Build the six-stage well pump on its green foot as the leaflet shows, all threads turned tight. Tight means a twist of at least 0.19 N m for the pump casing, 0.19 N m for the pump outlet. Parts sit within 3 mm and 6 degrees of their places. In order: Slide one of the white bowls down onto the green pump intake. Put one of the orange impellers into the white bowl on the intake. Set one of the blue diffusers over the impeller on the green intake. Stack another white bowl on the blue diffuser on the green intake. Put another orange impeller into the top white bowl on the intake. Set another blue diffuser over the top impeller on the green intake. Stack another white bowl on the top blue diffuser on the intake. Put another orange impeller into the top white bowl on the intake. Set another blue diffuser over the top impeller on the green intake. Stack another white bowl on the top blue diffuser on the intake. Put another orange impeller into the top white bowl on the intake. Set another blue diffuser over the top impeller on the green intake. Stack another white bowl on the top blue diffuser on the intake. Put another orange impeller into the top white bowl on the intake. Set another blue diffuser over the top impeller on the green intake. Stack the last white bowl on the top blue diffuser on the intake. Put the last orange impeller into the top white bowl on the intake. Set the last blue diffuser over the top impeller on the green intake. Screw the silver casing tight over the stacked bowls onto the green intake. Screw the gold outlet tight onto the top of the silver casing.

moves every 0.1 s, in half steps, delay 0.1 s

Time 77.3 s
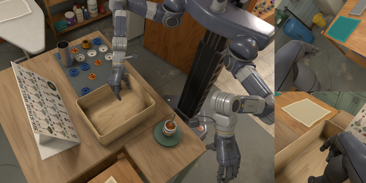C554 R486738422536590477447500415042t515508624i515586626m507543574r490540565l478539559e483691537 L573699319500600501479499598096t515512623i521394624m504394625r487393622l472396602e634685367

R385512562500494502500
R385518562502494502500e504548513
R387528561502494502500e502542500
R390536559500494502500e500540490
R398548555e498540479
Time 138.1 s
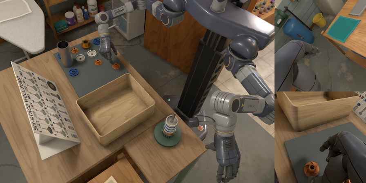C554 R475761499542590490475500403043t515507624i515586626m506543574r490540566l478539560e516717580 L573699319500600500479500598096t515512623i521394624m504394625r487393622l472396602e634685367

hold
R502500500
hold
Rt500504500i500496500
R506506499t500512500i500489500
R510516500t500512500i500489500
R510520500t500510500i500488500
R510522500t500509500i500494500
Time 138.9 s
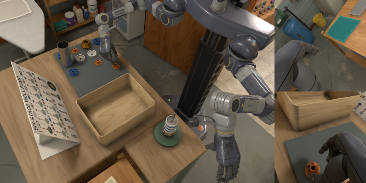C554 R477763498541590490475501403027t515518624i515575626m506543574r490540566l478539560e517718580 L573699319500600500479500598096t515512623i521394624m504394625r487393622l472396602e634685367

R508524499t500507500i500494500
R504524501t500500499i500495499
R502524500t501504499i501490498m500500498r500501498l500501498
R502522500t500499500i500499500m500500501r500500501l501500500e500506498
R502520500t500504500i500497500m500501500r500501500l501500499e498504498
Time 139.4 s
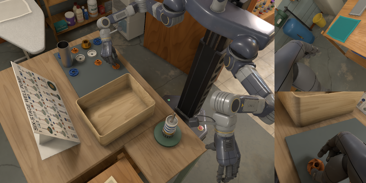C554 R478770498542590490475500403014t515525624i516564624m506543573r490540565l478539559e518722580 L573699319500600500479500598096t515512623i521394624m504394625r487393622l472396602e634685367

R502516502t499500501i499503501m500500501r500500501l500500501e500506498
R502508500t500502500i500498500e500504498
Rt500500501i500502500m500500501
hold
hold
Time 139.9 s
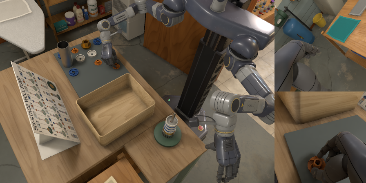C554 R478773498541590490475500403014t515526625i515567625m506544574r490540566l478539560e519723579 L573699319500600500479500598096t515512623i521394624m504394625r487393622l472396602e634685367

R502500500t500507499i500492500
Rt500507499i500490500
R502500502i500495500
R502498502t500501500
R504486501t501505499i501495498m500500499r500500499l501500499
R507468497t501509497i501490497m500500497r500500497l501500497
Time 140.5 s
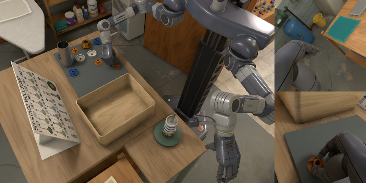C554 R478773498541590490475500403007t515530624i515561626m506544574r490540566l478539560e519723579 L573699319500600500479500598096t515512623i521394624m504394625r487393622l472396602e634685367

R514446488t502512496i502489496
R527430476t501511497m500500497r500500497l501500497e494468509
R545420455t501509498i501491497m500500497r500500497l501500498e488460508
R563420436500502500500t501505499i501495499m500500497l500500498e485464503
R573426422t501504499i500496499m500500497r500500497l500500498e476466496
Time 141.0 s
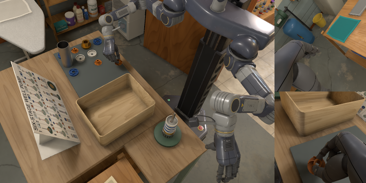C554 R485756490541591490475501403005t514532624i516559625m506544570r490540561l479539556e517714581 L573699319500600500479500598096t515512623i521394624m504394625r487393622l472396602e634685367

R577436414498504500500t502506499i501495499m500500497r500501498l500501498e462460483
R577446411t502507498i501493498m500500497e450456473
R578450407498504500500t501508498i501492498m500500497r500501498l500501498e439456458
R577454404500504500500t501509498i501491497m500500497e426446438
R575456402500504498500t501510497i501490496e420436424
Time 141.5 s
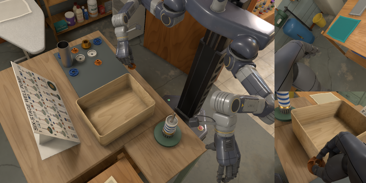C554 R504741468540591489472500404005t515532624i516560625m507544566r490541559l479541553e506704575 L573699319500600500479500598096t515512623i521394624m504394625r487393622l472396602e634685367

R573458400498506498500i502489496m500501498r499501499l500501499e425428401
R570458397t502511497r499501499e432428386
R566458394498504500500l500501499e441442369
R563458392498506500500i501490497r500501499e449474356
R561460391e463498349
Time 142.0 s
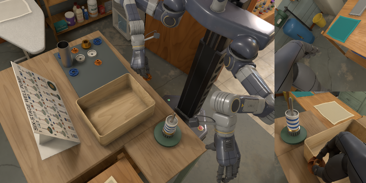C554 R525729437540591487469500405005t515532624i516559625m507545563r490542557l478542551e484684539 L573699319500600500479500598096t515512623i521394624m504394625r487393622l472396602e634685367

R557462390498504500500t502509498i501492498r500501499
R555464388500504500500t502507498i501492498
R555468388500504500500t502508498i502491497
R555474390498504500500t502509497i502489496e532470372
R550482393498504500500t502510497
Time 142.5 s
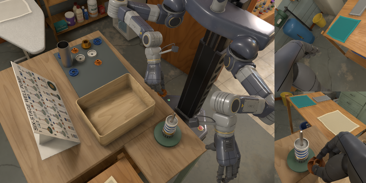C554 R540719405540591486466501406005t515532624i516560625m507545563r490543556l478542551e485678500 L574699319500600500479500598096t515512623i521394624m504394625r487393622l472396602e634685367

R541492410
R533504431
R520508457e525502452
R512510478
R505504493t502509498i501492498
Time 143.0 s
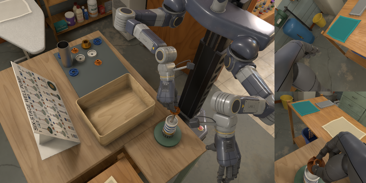C554 R550718385540591485465501406006t515532624i516559625m507545563r490543556l478542551e493677482 L574699319500600501479499598096t515512623i521394624m504394625r487393622l472396602e634685367

Rt501506499i500496499
R499500504t501504499m500499502r500500501l501499501
Rr500499502l501499502
Rm500499503r500499503
Rl500499502
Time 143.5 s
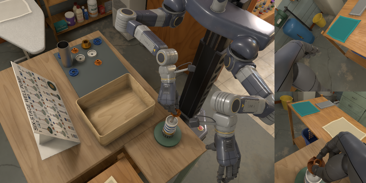C554 R550719384540590485465500406006t515532624i516560625m507544564r490542557l479541552e493678481 L574699319500600501479499598096t515512623i521394624m504394625r487393622l472396602e634685367

R499498506
hold
hold
hold
R499500504500508500500
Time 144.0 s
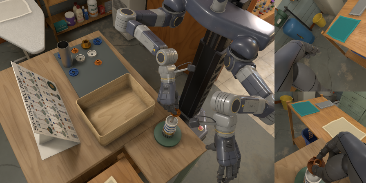C554 R550719384540590485465500406006t515532624i516560625m507544566r490542559l478540554e493678482 L574699319500600501479499598096t515512623i521394624m504394625r487393622l472396602e634685367

R499500504500516500500
R499498506500520502500
R499498506500520502500
R499500504500518500500
R501502504500514500500
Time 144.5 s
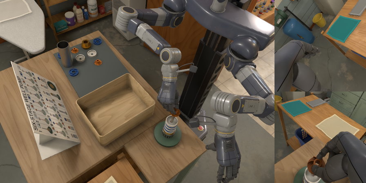C554 R550719384537591479451500413006t515532624i516560625m507544566r490542559l478540554e495674481 L574699319500600501479499598096t515512623i521394624m504394625r487393622l472396602e634685367

R499506504
R499510504
R499512504e500502500
R502516502e500502498
R502524502
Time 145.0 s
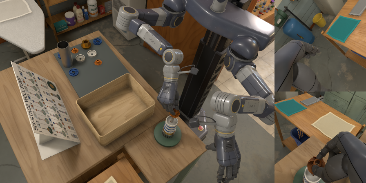C554 R550722384536591477447500415006t516532624i516560625m507544566r490542559l478540554e495674480 L574699319500600501479499598096t515512623i521394624m504394625r487393622l472396602e634685367

R501536504
R499548504
R499554504e495526495
R499550504e499522492
R501542504e497522495
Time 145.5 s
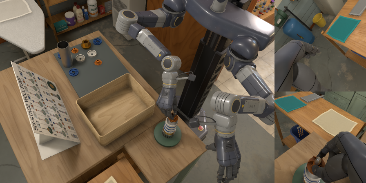C554 R550733384536591478447500415006t516532624i516560625m507544566r490542559l478540554e494679479 L574699319500600501479499598096t515512623i521394624m504394625r487393622l472396602e634685367

R501530504e499516496
R499518504
R499508504
hold
hold
